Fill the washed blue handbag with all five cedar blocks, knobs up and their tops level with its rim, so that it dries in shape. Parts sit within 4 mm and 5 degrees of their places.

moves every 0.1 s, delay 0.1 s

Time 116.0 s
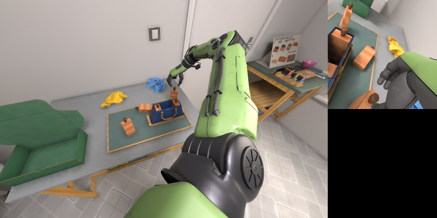C549 R521613406500600500400500494036t515521624i524573625m506572625r490540566e554537345 E451549

R500513500e499517500
R500506500e499509500
hold
hold
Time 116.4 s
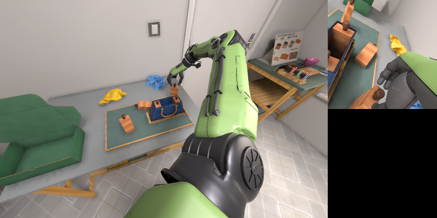C549 R521611406500600500400500494036t515521624i524573625m506572625r490540566e554536345 E451549

hold
hold
R500502500m500499500
R499503500t500505499i499497499m500497499r500500499
Rt500502500i500497500m500496500r500500501
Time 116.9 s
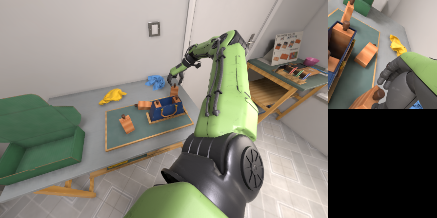C549 R521612406500600500400500494036t515522624i524572625m506571625r490540566e554536345 E451549

R500501499i500499500m500499500r500501500
Rt500506499i500497500m500497499r500500499
R500500500t500499500i500501500m500499500r500500499
Rt500504500i500497500m500497500
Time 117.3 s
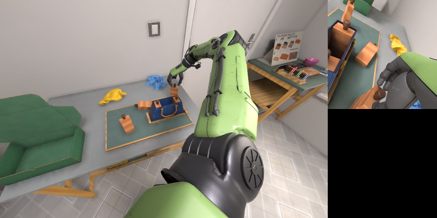C549 R521612406500600500400500494027t515526623i524569625m506568625r490540565e554536345 E451549

Rt500501501i500497500r500500501
Ri500496500m500496500
Rt500503500i500496500m500496500
Rt500504500i500496500m500496500
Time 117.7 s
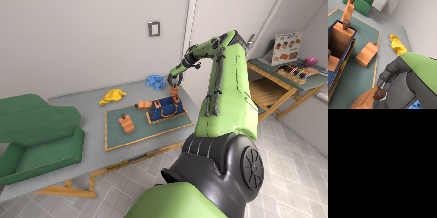C549 R521612406500600500400500494023t515528624i524566625m506565625r490540566e554536345 E451549

Ri500496500m500496500
Rt500503500i500496500m500496500
Rt500503500i500496500m500496500
Rt499504500i500496500m500495500
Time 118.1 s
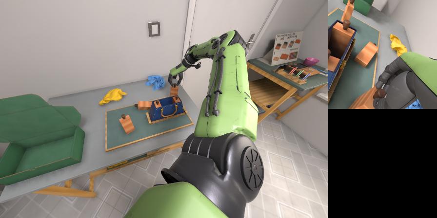C549 R521612406500600500400500494014t516532624i524561625m506560625r490540566e554536345 E451549

Rt499499500i500496500m500501500
Rt500501500i500499500m500499500
Rt501507498i499498499m500496498r500500499
Rt501513496i499497498m500493497r500500497
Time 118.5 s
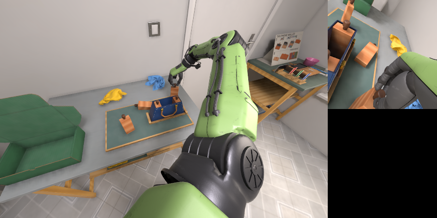C549 R521612406500600500400500494012t515532624i524559625m506559626r490540566e554536345 E451549

Ri499496498
Rt501511497i499495499m499494498r500500497
Rr500500497
hold
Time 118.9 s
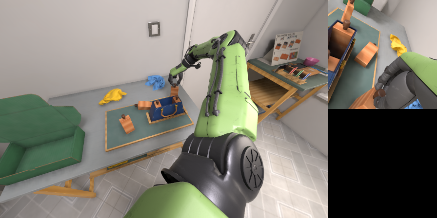C549 R521612406500600500400500494010t516533624i524559625m506558625r490540562e554536345 E451549

Ri499495498r500500497
hold
Rr500501497
hold
R500497500
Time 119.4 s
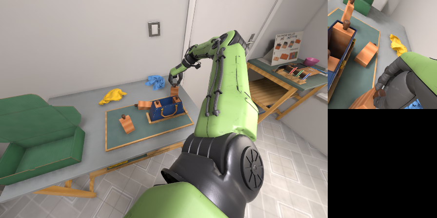C549 R521612406500600500400500494010t516533624i523558625m506557625r490541558e554536345 E451549

R500492500r500501498e499492500
R500485500e499484500
R499480499e499479500
R499475499r500501500e499478500
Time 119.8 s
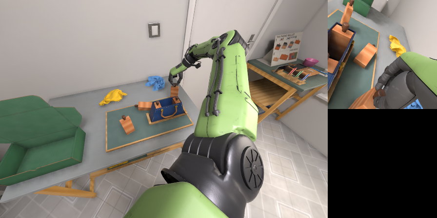C549 R521612406500600500400500494010t516533624i524558625m506557625r490542556e554536345 E451549

R500472499t500513496i499494498m500494497e498477500
R500473500t501514496m500493497e499476500
R500475499t501515495i499493498e499477500
R500476499501500499500e499477500
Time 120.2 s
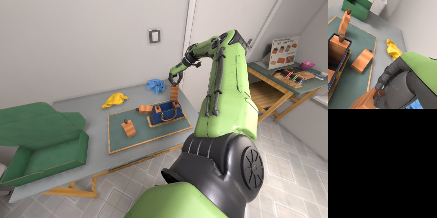C549 R521611406499600500400499494009t515534624i524558625m506557625r490543556e554535345 E451549

R500477499e499477500
R500476499e499477500
R500476499e500477500
R500476499e500477500
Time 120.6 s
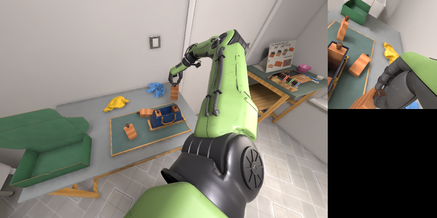C549 R521611406500600500400500494009t516534624i524558625m506558626r490543556e553535345 E451549

R500476498e500477500
R500476498e500477500
R500476499e500477500
R500476499e500477500
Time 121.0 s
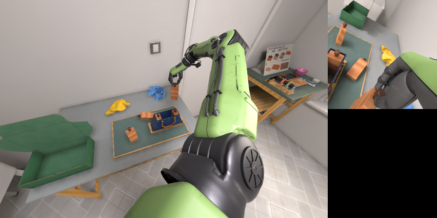C549 R521611406500600500400500494009t516534624i524558625m506558626r490543556e553535345 E451549

R500475499e500477500
R500476499e500477500
R499480499e501478500
R499486498e501482500
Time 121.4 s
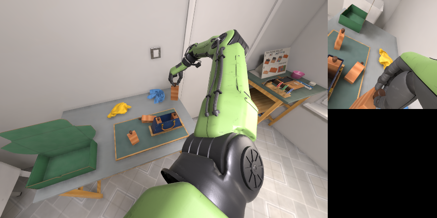C549 R521611406500600500400500494009t516534624i524558625m506558626r490543556e553535345 E451549

R500493499
hold
hold
hold
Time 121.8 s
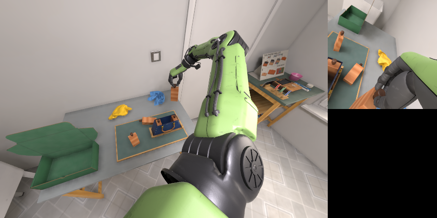C549 R521613406500600500400500494009t516534624i524558625m506558626r490543556e554536345 E451549

hold
hold
B500500495
B500500483
R501499500 B500500465
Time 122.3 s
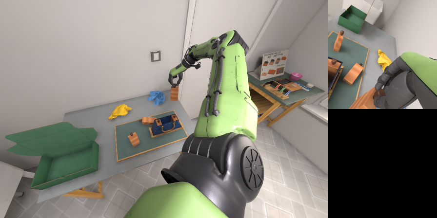C549 R521612406500600500400501494009t516534624i524558625m506558626r490543556e554536345 E451549

B500500448
R504499499 B500500437
B500500433
B500500437
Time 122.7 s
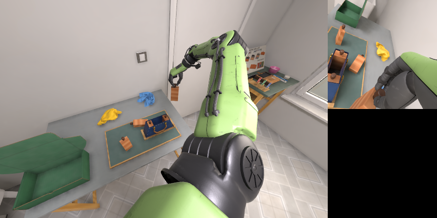C549 R522612406500600500400500494009t516534624i524558625m506558626r490543556e557537344 E451549

B500500446
B500500459
B500500477
R497499500
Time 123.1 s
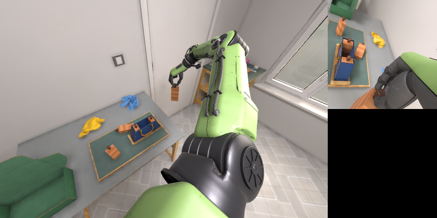C549 R522612406500600500400500494009t516534624i524558625m506558626r490543556e554537345 E451549

R496499500
hold
hold
hold
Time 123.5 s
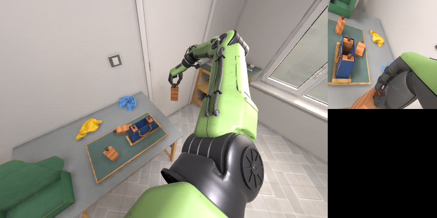C549 R521612406500600500400500494009t516534624i524558625m506558626r490543556e554536345 E451549

Rt500514496i498492497m500492496
hold
hold
R488501491501493501500
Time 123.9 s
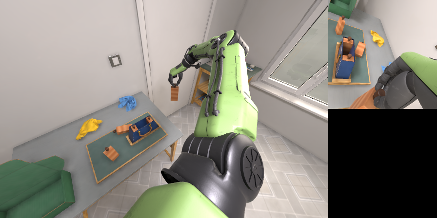C549 R521612406500600500400500494009t515533624i524558625m507557625r490543556e553536345 E451549

R476504481501485501500
R467505475502482502500
R463506472502484503500
R460507471503489503500
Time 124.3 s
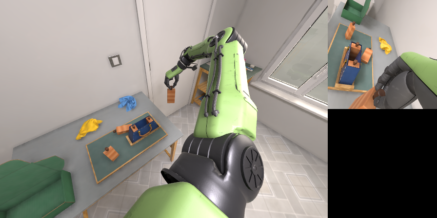C549 R511614398498600502403499475010t515533624i524558625m507558625r490543556e551533346 E451549

R459509470503494503500
R459510471502502503500
R459509472502509504500
R463506476502515504500
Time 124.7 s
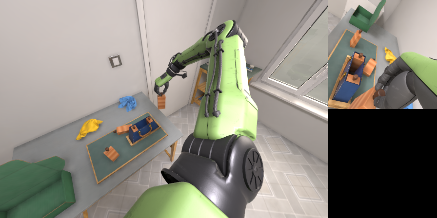C549 R494618387494600506405496470010t515533624i524558625m507558625r490543556e550529345 E451549

R469503480501518504500
R475501484501519504500
R478500486500518504500
R480499488500518504500
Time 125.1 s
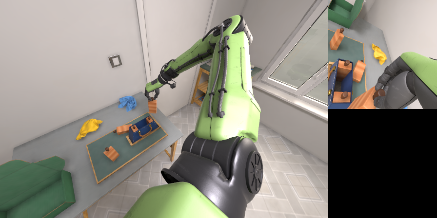C549 R480620378491599510400491498010t515533624i524558625m507557625r490543556e551527344 E451549

R482498488500518504500
R485498488500518503500
R488499487500518503500
R490500487500518503500
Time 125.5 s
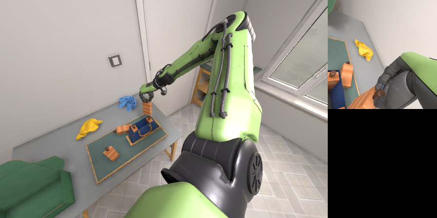C549 R474620374490599512403488520010t515533624i524558625m507557625r490543556e551525343 E451549

R492500486499518503500
R494500485499518503500
R496500483500518504500
R498500482500518504500
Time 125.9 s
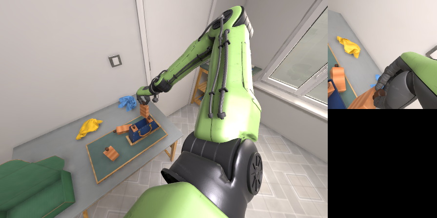C549 R471620368489598514412484545010t515533624i524558625m507557625r490543556e547522343 E451549

R499500482500517504500
R499499485500513503500
R500499490501508502500
R500500495500504501500
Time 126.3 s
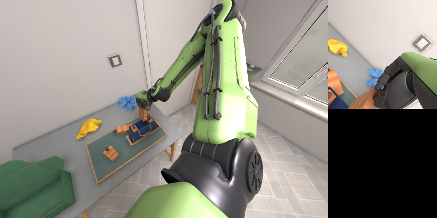C549 R470619361487598516425480563010t515533624i524558625m507557625r490543556e540519344 E451549

hold
R500500500500500500500
hold
Rt502515495i499493497
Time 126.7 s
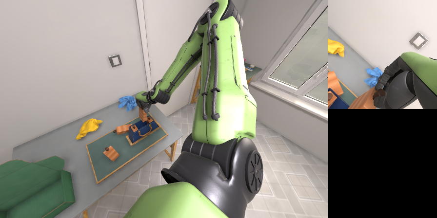C549 R470619361487598517426479565009t515533624i524558625m507557625r490543556e539519344 E451549

R500505500e502506500
R500513500e502514500
R500520500e500520500
R499521500e499521500
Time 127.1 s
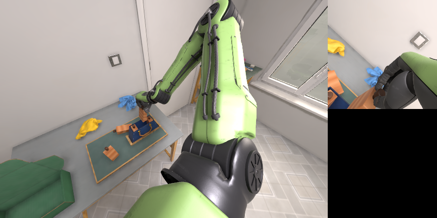C549 R471619361487598517426479564009t516534624i524558625m507557625r490543556e540521344 E451549

R499517499e500518500
R499509499e500510500
hold
hold
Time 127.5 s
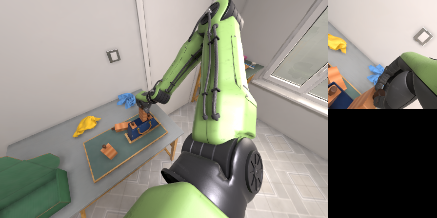C549 R470619361487598517426479564009t516534624i524558625m507557625r490543556e540519343 E451549

R503499496502502500500
R505499492503503500500
R506500491503502500500
R506501493
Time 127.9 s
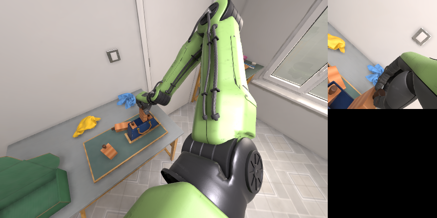C549 R472619359487597520428477566009t516534624i524558625m507557625r490543556e540520344 E451549

R504503499500500500500
R500505503499500499500
R498506505498500499500
R496506505498500499500
